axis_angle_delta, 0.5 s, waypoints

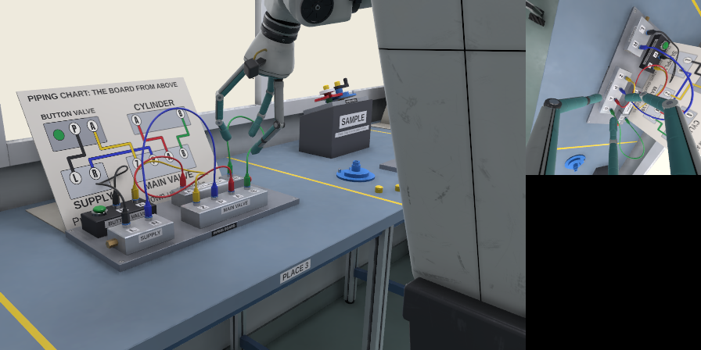R 599 -288 994, 43 -2 -90, 90 -5 43, 50, tips 0 -31 199, 27 16 199, -27 16 199. Base. Camera -71 268 1187, 71 -64 -29, -67 -75 1

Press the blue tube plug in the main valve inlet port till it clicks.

position: -6.2 -0.3 4.5; rotation: -0.09 1.00 -0.04 0.4; gripper: 5.0; thumb: 0.0 0.0 0.0; index: 0.0 0.0 0.0; middle: 0.0 0.0 0.0
base: 0.0 0.0 0.0
